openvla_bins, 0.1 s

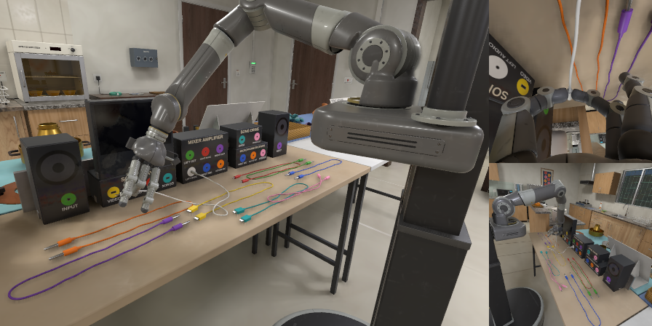R -340 87 811, -42 91 -3, 52 21 -83, 4, tips 0 -16 158, 30 95 175, 0 11 161, -30 98 175. Base. Camera 437, 4 -95 -32

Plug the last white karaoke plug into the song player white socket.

131 126 127 127 141 132 0 128 129 127 128 128 128 128 126 126 128 128 128 128 128 128
